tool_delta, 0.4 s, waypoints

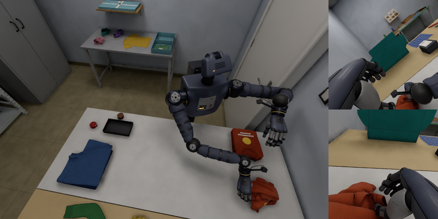R 542 1045 173, 43 85 -31, -46 -9 -88, 29, tips 15 25 124, 21 69 125, 4 69 125, -13 70 122, -28 72 109. L 563 726 386, -14 91 -40, 30 42 86, 60, tips 15 -9 125, 21 -84 125, 4 -84 125, -12 -85 121, -27 -87 110. Base. Camera 1908, 1 78 63, 100 -2 0

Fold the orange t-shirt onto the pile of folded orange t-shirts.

R500501503500500500496t500503500i500496500m500496500r500495500l500495500 L500500500500500500499t500500500i500500500m500499500r500501501l500500500
